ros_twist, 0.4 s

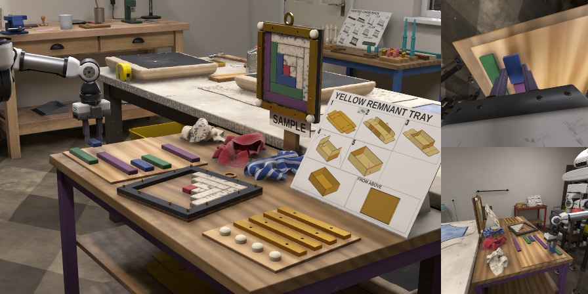R 625 248 53, 1 1 -100, 100 -1 1, 31. Base. Camera -234 -1726 642, 54 79 -28, 83 -57 0

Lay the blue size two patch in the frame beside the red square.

twist: {linear: {x: 0.028, y: -0.182, z: 0.073}, angular: {x: -0.01, y: 0.01, z: -0.43}}
gripper: {position: 0.000}
cmd_vel: {linear: {x: 0.000, y: 0.000}, angular: {z: 0.000}}
